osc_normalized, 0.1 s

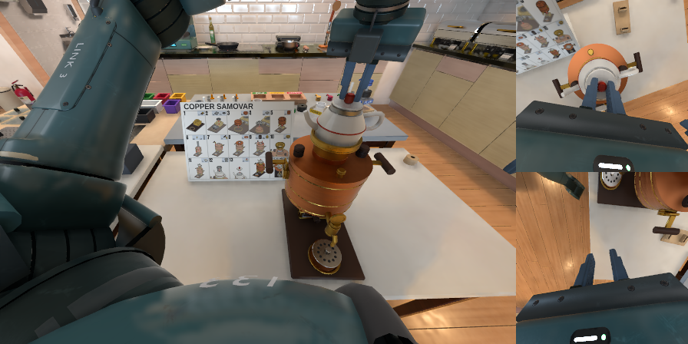R 420 -200 354, 0 0 -100, 69 72 0, 28. L 502 51 390, 30 -1 -96, -3 -100 0, 17. Base. Head 29 43. Camera 102 40 508, 64 36 -68, 49 -87 0

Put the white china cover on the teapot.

[0.000, 0.000, 0.000, 0.000, 0.000, 0.000, 0.49, 0.000, 0.000, 0.000, 0.000, 0.000, 0.000, 0.50, 0.000, 0.000, 0.000, 0.000, 0.000]
